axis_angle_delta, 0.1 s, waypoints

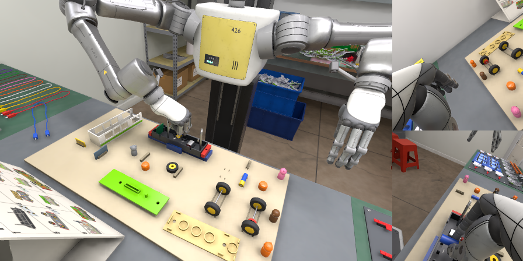R 455 7 83, -26 1 -97, 1 100 0, 1, tips 16 38 134, 17 62 135, 7 49 68, -11 47 61. L 414 437 184, 0 0 -100, -100 1 0, 104, tips 9 10 133, 25 -112 135, 6 -113 135, -11 -113 131. Base. Camera 943 293 505, -73 -35 -59, -47 88 6

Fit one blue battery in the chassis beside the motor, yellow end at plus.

right position: -0.1 0.0 -0.8; rotation: -0.39 0.73 -0.57 0.3; gripper: 0.0; thumb: 0.0 0.6 -0.1; index: 0.1 -0.5 -0.1; middle: 0.0 0.0 0.0; ring: 0.0 0.0 0.0
left position: -0.1 0.0 0.0; middle: 0.0 0.0 0.0
base: 0.0 0.0 0.0
